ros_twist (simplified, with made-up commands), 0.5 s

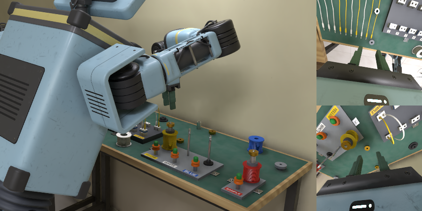R 487 -33 158, 14 -5 -99, 35 94 0, 41. L 360 365 161, -1 0 -100, 0 -100 0, 39. Base. Camera -593 -968 605, 70 64 -30, 68 -73 3

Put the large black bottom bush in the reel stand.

right_twist: {linear: {x: 0.063, y: 0.069, z: 0.006}, angular: {x: -0.02, y: -0.13, z: 0.68}}
right_gripper: {position: 0.041}
left_twist: {linear: {x: 0.000, y: 0.000, z: 0.000}, angular: {x: 0.00, y: 0.00, z: 0.00}}
left_gripper: {position: 0.039}
cmd_vel: {linear: {x: 0.000, y: 0.000}, angular: {z: 0.000}}
